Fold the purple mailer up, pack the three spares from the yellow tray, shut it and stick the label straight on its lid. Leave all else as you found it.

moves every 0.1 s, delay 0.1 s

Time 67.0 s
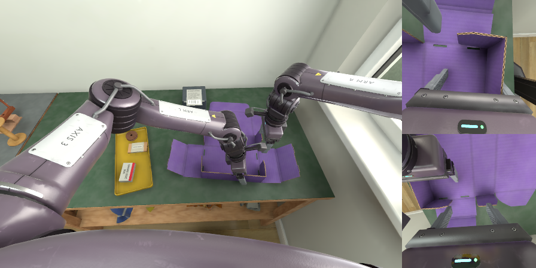C554 R563647342500600500510500600082e603549286 L545669319535594496490499401099e456568311 E506554

R504519529e476513515
R503531517
R502536506501500500500
R501525500
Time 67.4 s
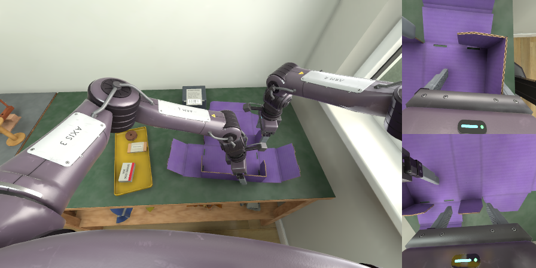C555 R564656352500600499509501600082e593552292 L545667318535594496490500401099e456567311 E506554

hold
R500501500
hold
R501501500
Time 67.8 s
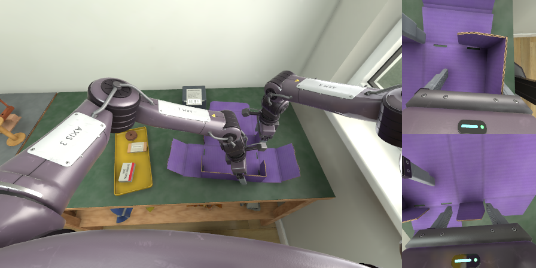C554 R564660352500600500509500600082e592556293 L545668318535594496490500401099e456567311 E506554

hold
R501502500
R502502501
hold
hold
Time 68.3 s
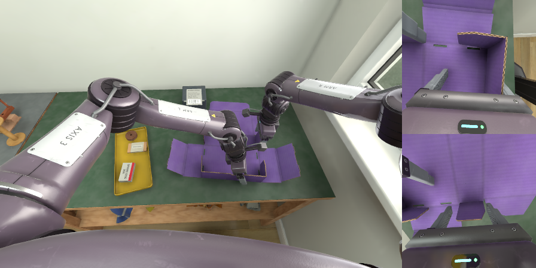C554 R565661352500600500509500600082e592556293 L545668318535594496490500401099e456567311 E506554

R500501500
hold
R500498495
R499493484
R500490479
R500491477
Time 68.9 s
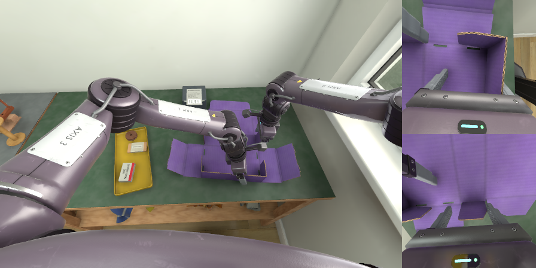C555 R564659349500600501509499600084e595555291 L545668318535594496490500401099e456567311 E506554

R499493476
R498495474
R499496473
R499498472494500500500
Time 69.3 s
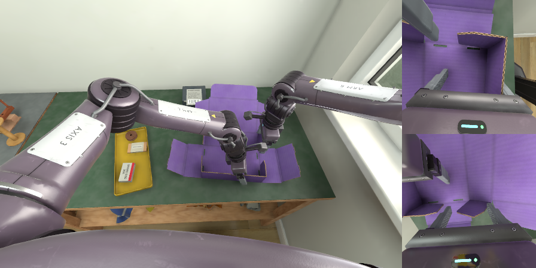C555 R563653342500600504509496600084e602551286 L545668318535594496490500401099e456567311 E506554

R499501471492500501500
R498503471492500501500e504499497
R499506472493500500500e503498498
R499509474
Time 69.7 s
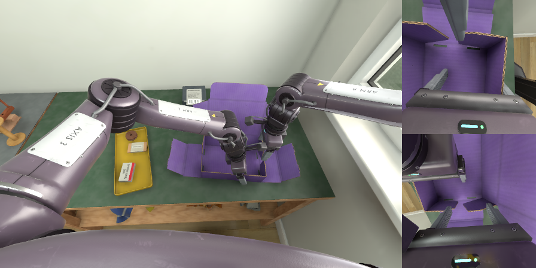C554 R562651332500600499509501600083e606550283 L545668319535594496490500401099e456567311 E506554

R499512480498500500500
R499514490502500500500
R500516493502500500500 L498512495
R500516493 L498503494
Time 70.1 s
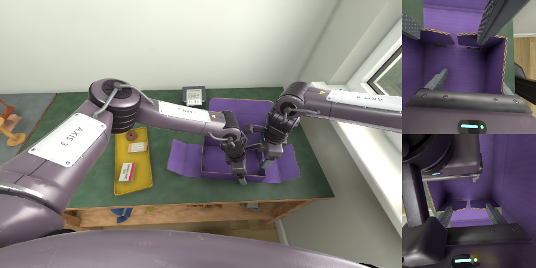C554 R561652326500600500509500600080e608550281 L545668319535594496490500401098e456567311 E506554

L497495493
L495488490495501501500
L490476491e487484504
L482464495e477475505
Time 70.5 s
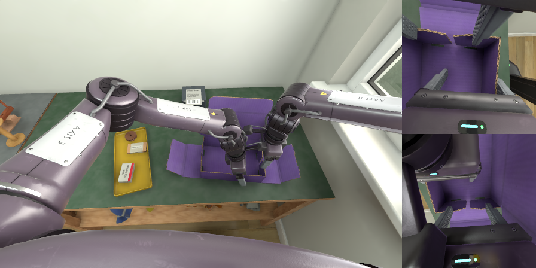C555 R560652325500600501509499600079e608550279 L543665315533594491489495401100e454566311 E506554

L475457499e471473505
L471458502e467473502
L475468502
L487484501
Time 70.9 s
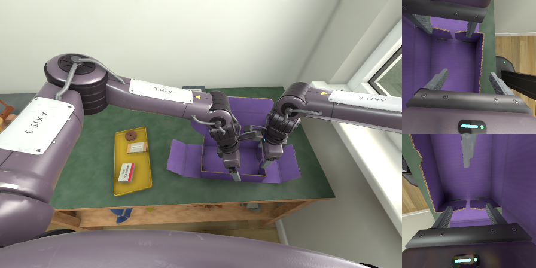C555 R560652326500600501509499600079e608550280 L533648315533594491489494401100e442554313 E506554

hold
hold
hold
hold
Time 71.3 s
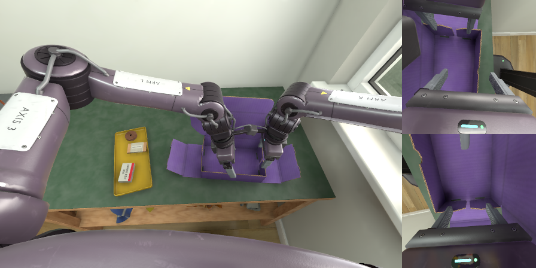C555 R560652325501600501509499600079e608550279 L530644315533594490489494401100e438551312 E506554

L500500500
L501500501
hold
hold
hold
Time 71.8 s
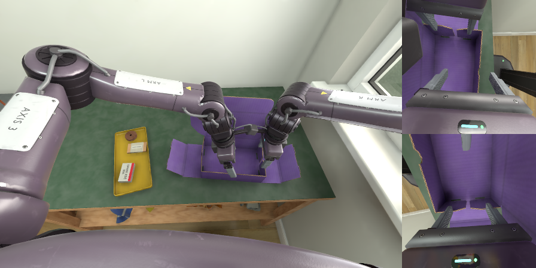C555 R560652325501600501509499600079e608550279 L530644316533594490489494401100e439551312 E506554

R501516492499500501493 L488497500498493501460
L476493502496485501460
L470493504495482502460
L470496504495482502460
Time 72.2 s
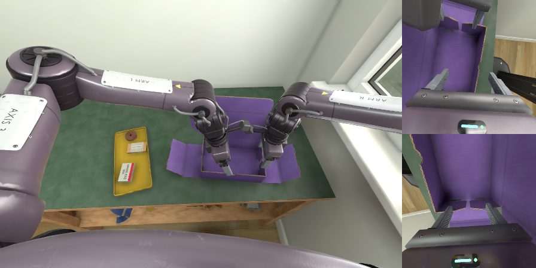C555 R560652325500600501509499600072e609550279 L523642316533594491503490401089e433551312 E506554

L472498504496483502460
L472501505496483502460
L472502505495482502465e478499493
L471502505495482502500e478500492
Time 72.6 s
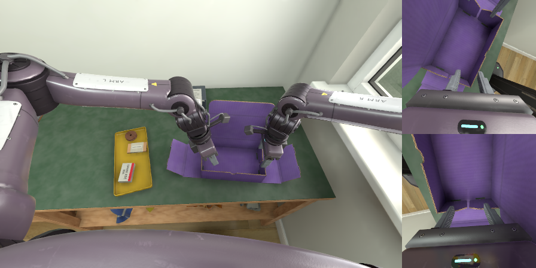C555 R560652325500600501509499600070e609550279 L511642319532594494530484406033e421552309 E506554

L471501506495483502500e478502491
L472502505495483502500e480502491
L472502506496483503500
L472502506496483503500
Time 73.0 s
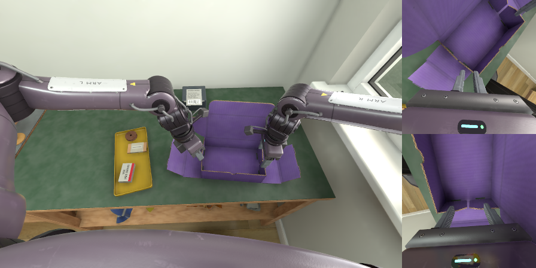C555 R561653325500600501509499600070e609551279 L498643322531595496555478419020e411553304 E506554

L473503506495482502500
L473505507495482502500
L474506509496483502500
L474506509496483502500
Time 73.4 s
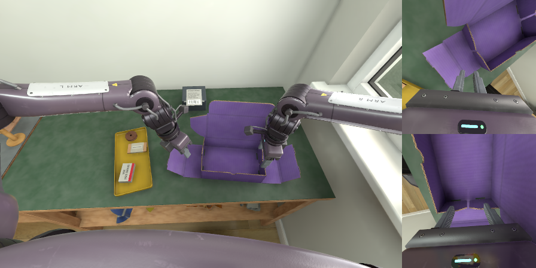C555 R561653325500600501509499600070e609551279 L486644325529596497575476439020e402554299 E506554

L474507509495483502500
L474507509495482502500e492500494
L474507509496482502500
L474507509496483502500
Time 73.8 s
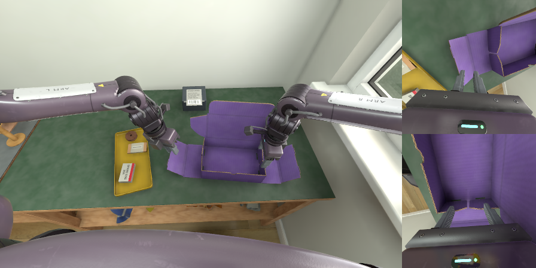C555 R561653325500600501509499600070e609551279 L474648329527596498589474463020e397555295 E506554

L475510509495483502500
L478515508496484502500
L486530505497490497500
L497539502498497491500
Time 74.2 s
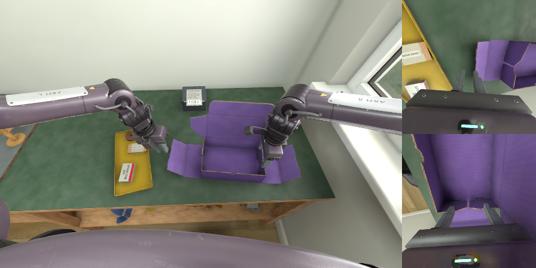C555 R561653325500600501509499600070e609551279 L463654334526597498596474488020e393557292 E506554

L518527499499500486500
L536505497500500484500e503511501
L537484496499500483500
L529472497499500485500
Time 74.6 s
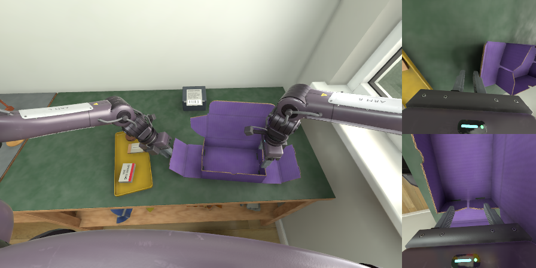C555 R561653325500600501510499600070e609550279 L472662333546589496588454490019e393564290 E506554

L515480498500500491500
L506493499
hold
hold
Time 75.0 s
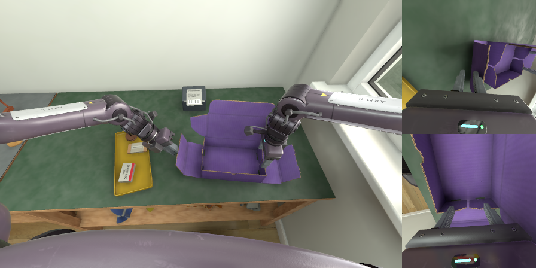C555 R561653325500600501509499600071e609551279 L478655332555583495583445490019e391564288 E506554

hold
L512487499499500498540
L523476498499500496540
L529477497500500498540
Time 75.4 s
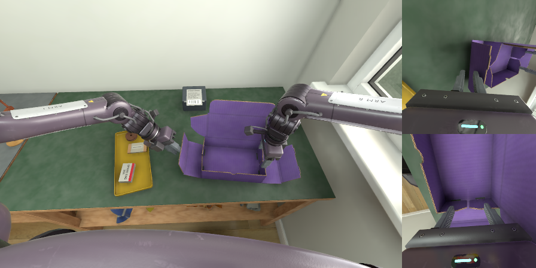C555 R561653325500600501509499600071e609551279 L481652332557582494581443491019e391563288 E506554

L531483497501500501540
L534488497501500505540e521494521
L536492497500500508540
L536500497501500509528
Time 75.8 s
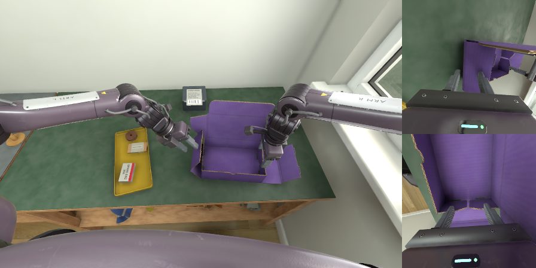C555 R561652325500600501510499600070e609550279 L495645331554584495584446490049e397562294 E506554

L533508496501500509500
L523515498503499511500
L513519500507498513500
L507520502510496512500
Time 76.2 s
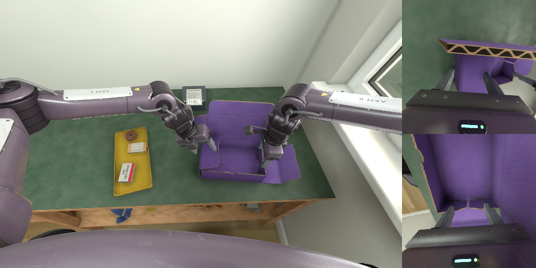C555 R561652325500600501510499600070e609550279 L506649330540592499591460489070e411562304 E506554

L504518504512496511500
L502516505514496510500
L502513505514497509500
L502507502508498506500e516500505
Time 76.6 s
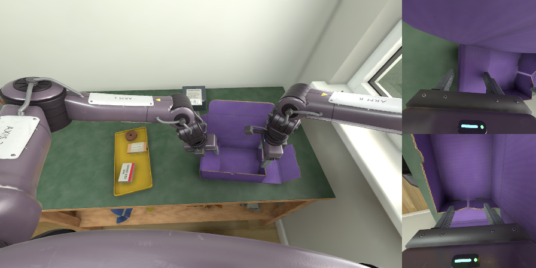C555 R561652325500600501510499600071e609550279 L508656332525595519597477489070e421564308 E506554

Le508497503
L500500500501500501500
hold
hold
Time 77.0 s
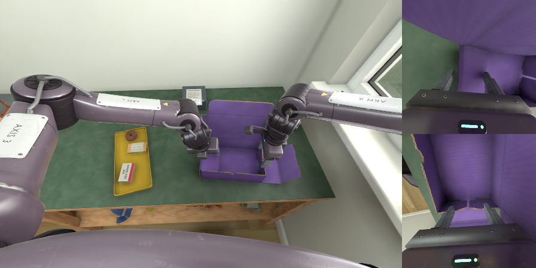C555 R560652325500600501510499600071e609550279 L508657332521595524598481489070e425563309 E506554

L496507502506499504460
L493512505512498509460e512511502
L490513505514499510460e512518499
L489513505514499509460e508520497
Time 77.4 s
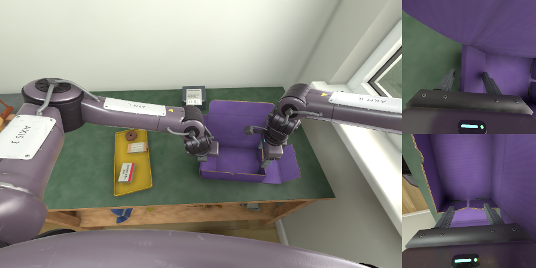C555 R560653325500600501510499600071e609550279 L507661334513592536599490489058e428566309 E506554

L492511505513499506460e506519496
L496509505512499504473e504520495
L498507503507500503500e501516495
L497507502502500502500e498511496
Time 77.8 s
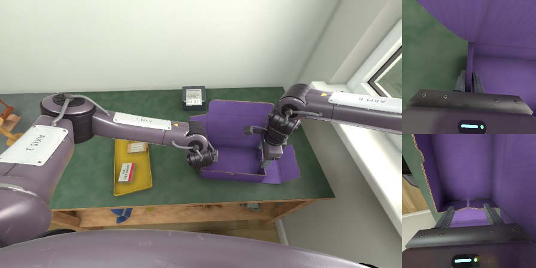C555 R560653326500600501510499600070e609551280 L504664336506585553599500489013e430574308 E506554

Le497508497
L497503501
hold
hold
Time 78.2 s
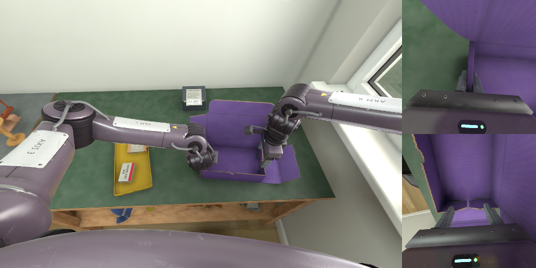C555 R560653325500600501510499600070e609551280 L504665336505585553599501489010e429577307 E506554

L498502502500501500500e496504497
L499503503e495507496
L498506503500501501500e497507496
L498510502e497507496
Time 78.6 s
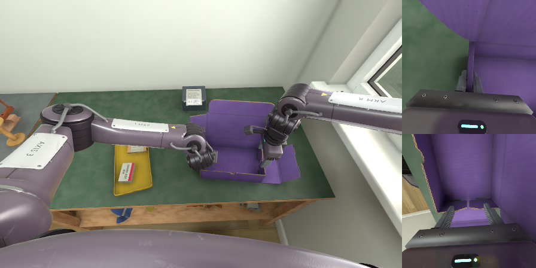C555 R560653326500600501510499600070e609551280 L504665336506585553599501488010e428579306 E506554

L498513502
L498515502500500500500
hold
hold
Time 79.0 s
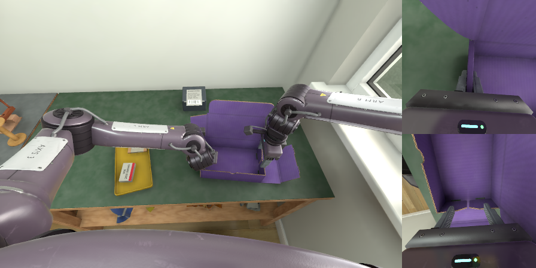C554 R561653326500600501510499599070e609551281 L504667337506585552599501488010e427581305 E506554

hold
L498515503
L498518503
hold
hold
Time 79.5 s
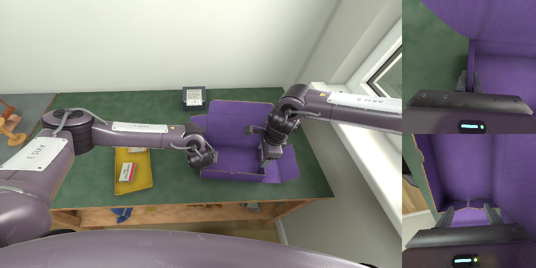C554 R561653327500600501510499600070e609551281 L504667337506586551599500488010e427582306 E506554

hold
L498509504
L498502504
L498498504
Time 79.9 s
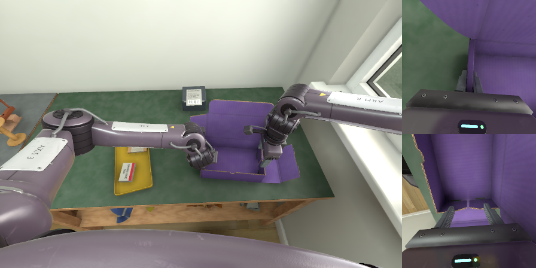C554 R560653326500600501510499600070e608551281 L504667337506587550599501488010e427582305 E506554

L499496504
hold
hold
hold
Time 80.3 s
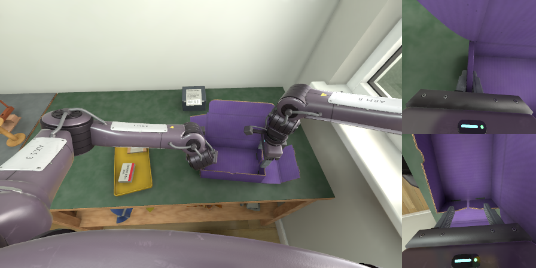C555 R560653325500600501510499599071e609551280 L504666336506585552599501488010e426581304 E506554

hold
L498502501
L498506501
L498509501
L498512501
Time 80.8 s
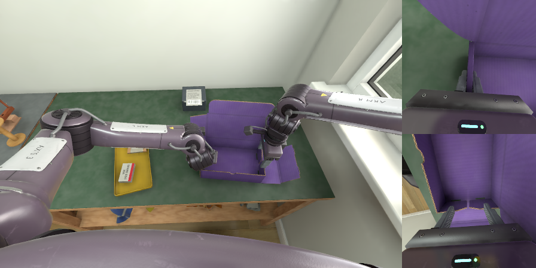C555 R560653326499600501510499599071e609551280 L504666337506585552599501488010e426582304 E506554

L498515501e503500501
hold
hold
hold
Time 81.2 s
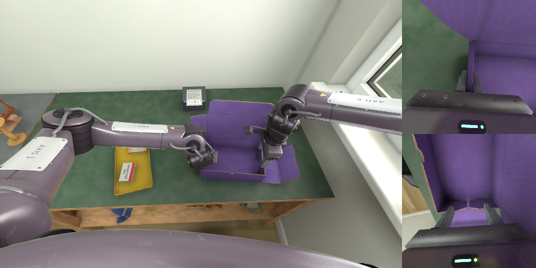C554 R560653326500600501510499599071e609551281 L504667337506586551599501488010e427581305 E506554

L498515502
L498518502
hold
hold
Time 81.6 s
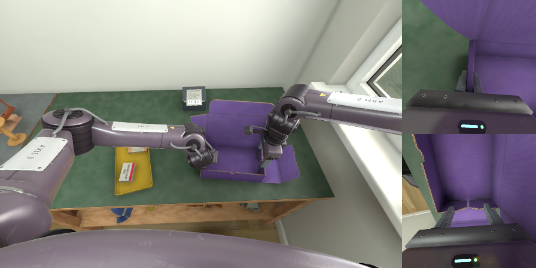C554 R561653327500600501510499599070e609551281 L504667337506586551599500488010e427581306 E506554

hold
L498509503503500501495
L498502503504500501495
L499498504504500500495
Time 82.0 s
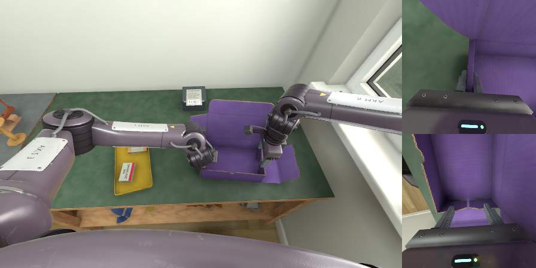C554 R560653326500600501510499599071e608551281 L504667337505587550599501488010e427582305 E506554

L499496503
hold
hold
hold
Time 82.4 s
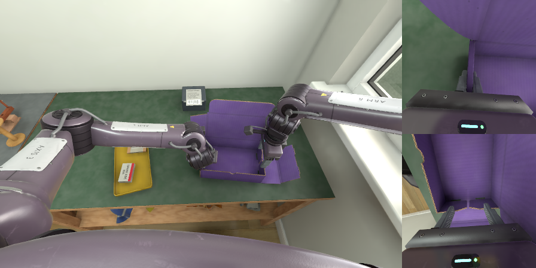C555 R560653325500600501510499599071e609551279 L504666336505586550599501488009e426582304 E506554

hold
hold
hold
L499500502
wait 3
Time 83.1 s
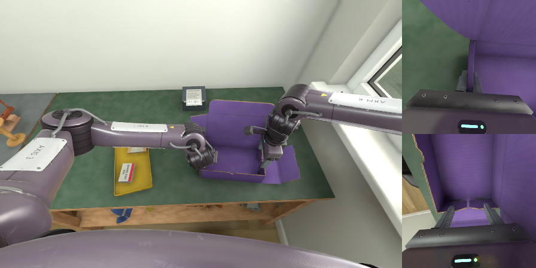C555 R560653325500600501510499599071e609551279 L504666336506586550599501488009e426582304 E506554

L499500502
L499503502
L499506502
L499510502
L498513502e502499502
hold
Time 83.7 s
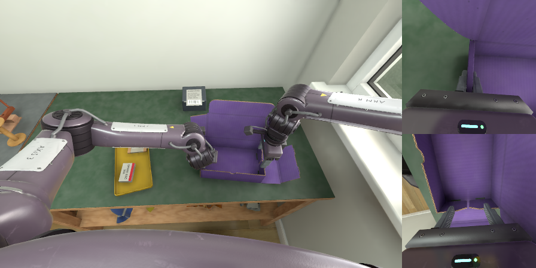C554 R560653326500600501510499599071e609551280 L504667337506586550599501488009e427582305 E506554

L498514502
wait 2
L498516502
L498517502
hold
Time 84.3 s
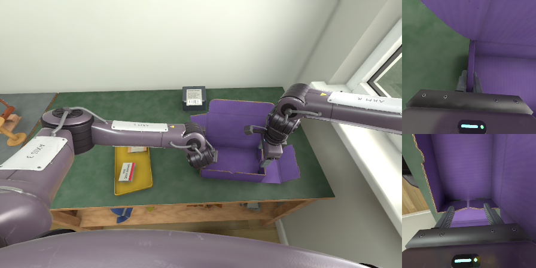C554 R561653326500600501510499599071e609551281 L504666337506586551599500488009e427581306 E506554

hold
L498517502
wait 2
L498510502502501502500
L498504502503501503500
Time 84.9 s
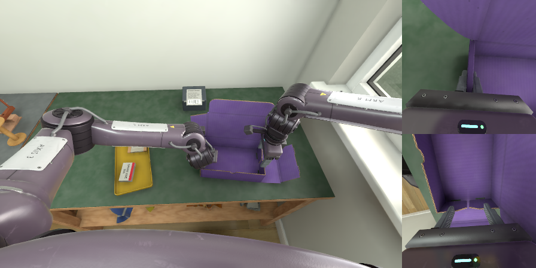C554 R561653327500600501510499599071e609551281 L504666338506586551599500488009e427581306 E506554

L498500502503500504500
L497498502503500505500
L497497502503500505500
L496500502
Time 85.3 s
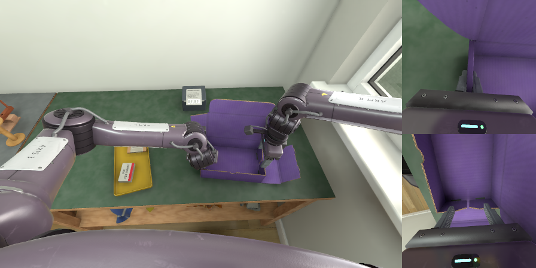C555 R560652325500600501510499599071e609550279 L504665336504586551599503487009e428581305 E506554

L496505502
L496509502
L496511502
L496513502
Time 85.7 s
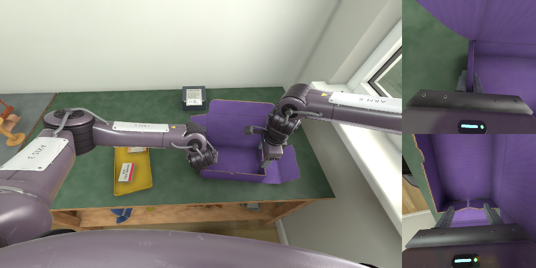C555 R561653325500600501510499599071e609551280 L504666336505586551599502487009e428582305 E506554

L496514502
hold
hold
L496516502
L496518502
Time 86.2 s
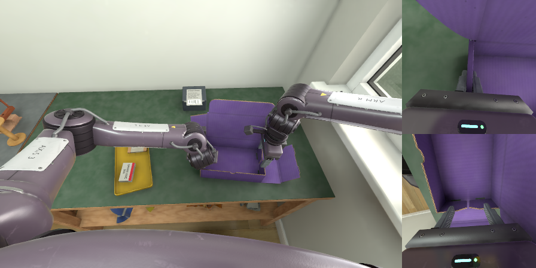C554 R561653326500600501510499599071e609551281 L504666337505586551599502487009e428582305 E506554

L496520502
hold
L496521502
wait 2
L497514502502499504513e509503501
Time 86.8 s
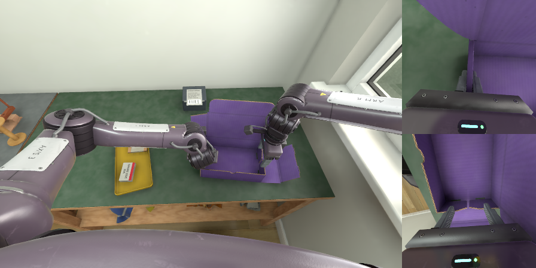C554 R561653327500600501510499599071e609551281 L504667338505586551599502487009e428582306 E506554

L498508502503499505500
L499501502505500507500e512509498
L500494503507500509500e514516495
L500493503508500509500e514519493
